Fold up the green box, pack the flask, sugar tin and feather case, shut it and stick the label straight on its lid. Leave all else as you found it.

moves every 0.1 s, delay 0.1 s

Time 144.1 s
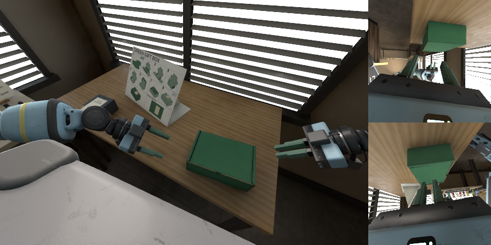C548 R578595305441579514479502402001e630560227 L478598310587548488527475593057e363548281 E522548

R529494522496493482500 L441500506516497500500
R510498508 L440498506516497500496
L439499505516497501500
L439498505516497501496e493492449
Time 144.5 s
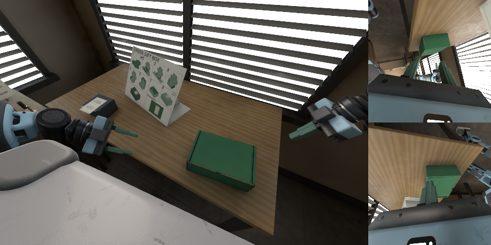C548 R589592313458591505488500401000e627555235 L452597312587548505522453586049e356533259 E522548

L439499506516498500500e493508446
L439499506516498500496e496522447
L440499505515497500500e500534450
L440498505515497500495e504543455
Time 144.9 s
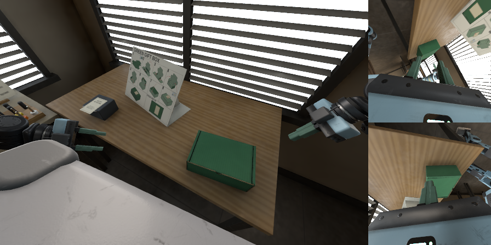C548 R588593313458591505488500401000e627555235 L425597315587545520518433572041e354541235 E522548

L440499506516497500500e507545464
L443499506515497500500e507534476
L464499504509498500500e504517489
L487500502e501505498
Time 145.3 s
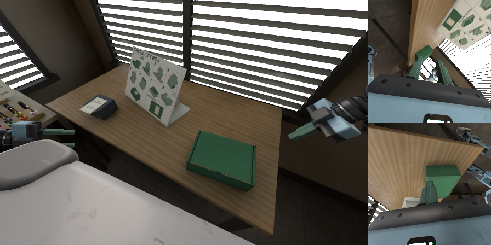C548 R588593313458591505488500401000e627555235 L402596317586539533514420558036e357555225 E522548

hold
L501500501500500501500
hold
L500499500 B500503498
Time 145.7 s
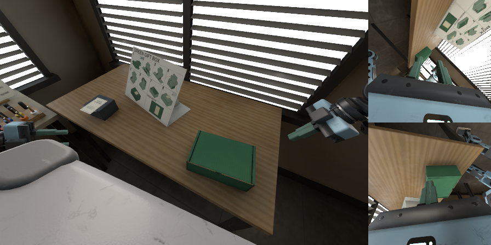C548 R588593313458591505488500401000e627555235 L399596318586539534515418555036e357556224 E522548

B500508495
B499514492
B499519489
B499524486
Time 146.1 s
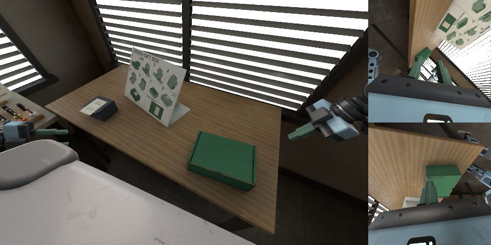C548 R588593313458591505488500401000e626555235 L399596318586539534515418556036e356556224 E522548

B499528483
B499531481
B499534479
B499535478
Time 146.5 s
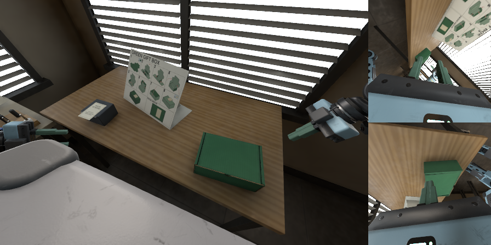C548 R588593313458591505488500401000e625555234 L399596318586539534515418556036e355556226 E522548

B500535479
B500534480
B499532480
B499529481
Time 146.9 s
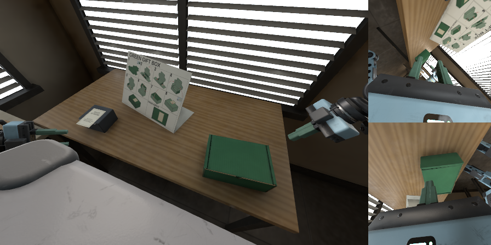C548 R588593313458591505488500401000e626555234 L399596318586539534515418556036e355556226 E522548

B499526484
B499522487
L501500500 B499517490
B500511493
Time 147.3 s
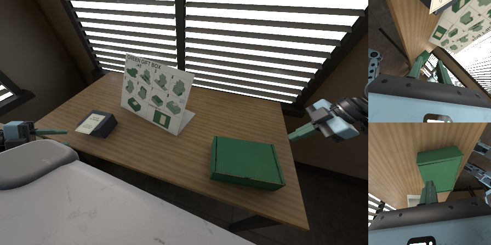C548 R589593313458591505488500401000e627555235 L399596318586539534515418556036e356556225 E522548

B500505497
hold
R501500500
hold
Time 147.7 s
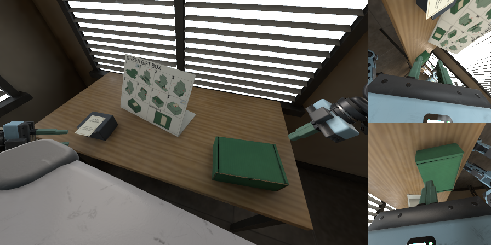C548 R588593313458591505488500401000e627555235 L399596318586539534515418556036e357556224 E522548

hold
hold
hold
hold
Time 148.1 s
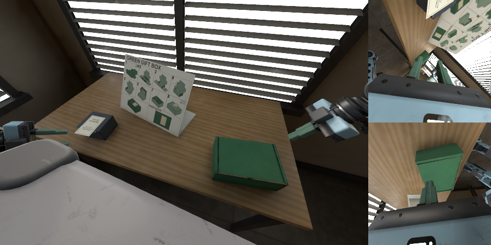C548 R588593313458591505488500401000e627555235 L399596318586539534515418556036e357556224 E522548

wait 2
L498503502
L489520515
L480539528
L476547535
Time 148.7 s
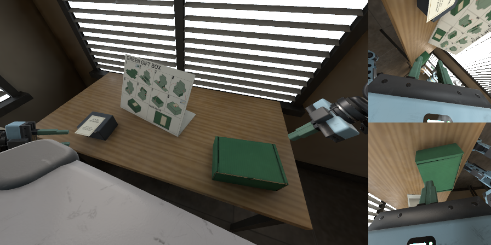C548 R588593313458591505488500401000e627555235 L396602322586538534514418555036e356560233 E522548

L476544533
L485527520
hold
hold
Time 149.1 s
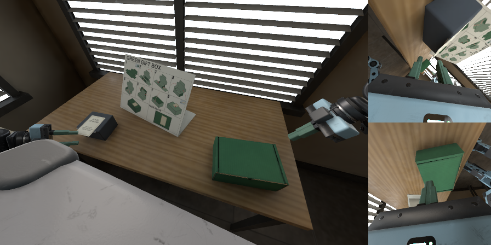C548 R588593313458591505488500401000e627555235 L388617333586538534514418555036e356564246 E522548

L500500499
L500501502
L503501509e502507504
L506500517e503511511
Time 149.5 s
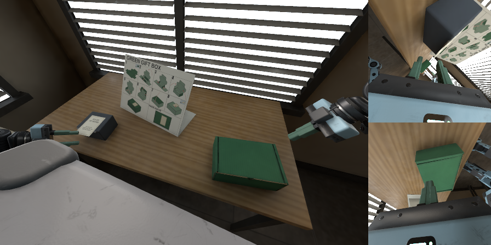C548 R588593313458591505488500401000e627555235 L388617334586538534514418555036e356565247 E522548

L506500520e504512514
L505499518e504510512
L503493509
L501489501
